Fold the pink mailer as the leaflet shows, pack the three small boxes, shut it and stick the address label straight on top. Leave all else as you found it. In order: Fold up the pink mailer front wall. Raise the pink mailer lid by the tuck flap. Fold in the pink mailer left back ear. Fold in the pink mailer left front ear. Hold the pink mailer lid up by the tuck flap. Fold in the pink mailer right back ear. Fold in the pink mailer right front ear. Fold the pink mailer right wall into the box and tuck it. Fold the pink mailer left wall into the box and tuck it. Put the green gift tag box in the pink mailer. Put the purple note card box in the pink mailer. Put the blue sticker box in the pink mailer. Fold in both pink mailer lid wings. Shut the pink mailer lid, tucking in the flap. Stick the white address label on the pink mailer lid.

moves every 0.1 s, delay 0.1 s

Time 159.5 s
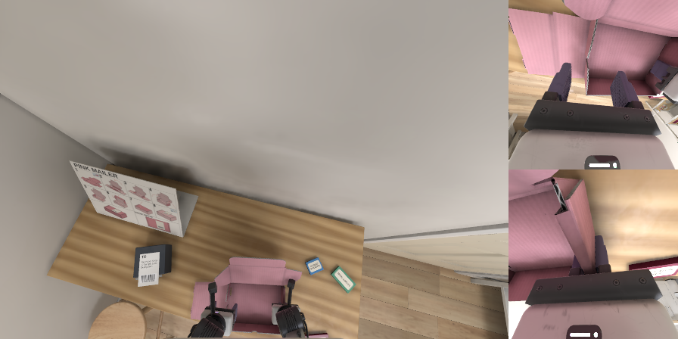C569 R530739198500600500600500495010e551636143 L477716202515598517599487492065e434628135 E500569

hold
hold
hold
hold
R500500501 L501500501
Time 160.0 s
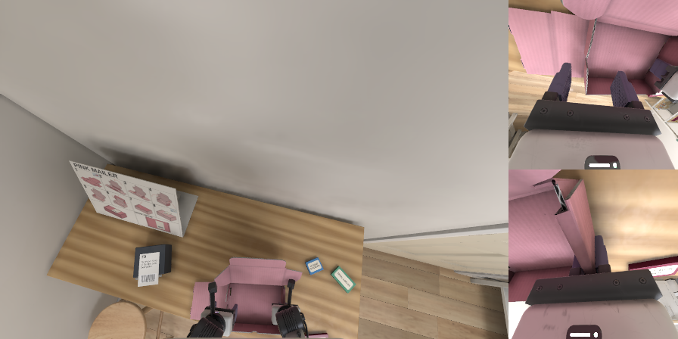C569 R530738198500600500600500495009e551635142 L477716202515598516599486492065e433628136 E500569

hold
hold
hold
R500502500 L481500500497501494500
R500504500 L462500500494501487500
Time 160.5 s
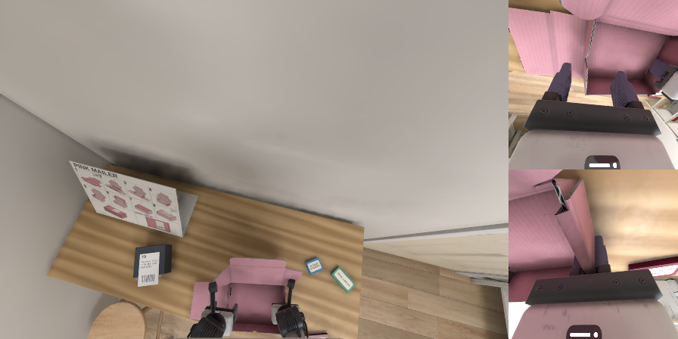C569 R530738198500600500600500495009e551636143 L478716202516597515599485492065e433628136 E500569

R497506501 L451499501492501484500
R499506501 L453498501491502483500
R501507500 L456498501492502483500
R500508500 L454499501492501484500
R500509500 L455502501494501486500
